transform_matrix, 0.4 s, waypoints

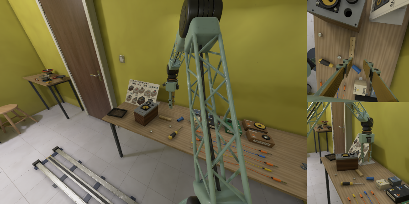R 751 -323 160, -11 -2 -99, 64 -77 -6, 46. Base. Head -24 32. Camera 62 174 722, 77 -34 -54, -40 -92 0
matrix: 0.762 0.638 -0.113 0.751 0.640 -0.768 -0.022 -0.323 -0.101 -0.055 -0.993 0.160; gripper: 0.046
base: 0.000 0.000 0.000
head: -0.412 0.567

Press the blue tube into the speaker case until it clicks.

matrix: 0.343 0.925 -0.162 0.717 0.936 -0.352 -0.029 -0.373 -0.084 -0.142 -0.986 0.119
